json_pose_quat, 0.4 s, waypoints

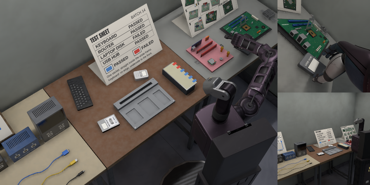R 552 -527 856, 9 -20 -98, 37 -90 22, 60, tips 12 3 104, 18 75 106, 3 76 105, -11 75 102, -22 75 92. Base. Camera -524 589 2430, 53 -21 -82, -40 -92 -2
{"arm": {"position": [0.552, -0.527, 0.856], "rotation": [0.108, 0.975, 0.194, 0.023], "gripper": 0.060, "thumb": [0.012, 0.003, 0.104], "index": [0.018, 0.075, 0.106], "middle": [0.003, 0.076, 0.105], "ring": [-0.011, 0.075, 0.102], "little": [-0.022, 0.075, 0.092]}, "base": [0.000, 0.000, 0.000]}

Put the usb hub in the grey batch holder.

{"arm": {"position": [0.556, -0.534, 0.823], "rotation": [0.107, 0.975, 0.194, 0.024], "gripper": 0.059, "thumb": [0.013, 0.003, 0.104], "index": [0.018, 0.076, 0.105], "ring": [-0.011, 0.076, 0.102], "little": [-0.023, 0.077, 0.090]}}
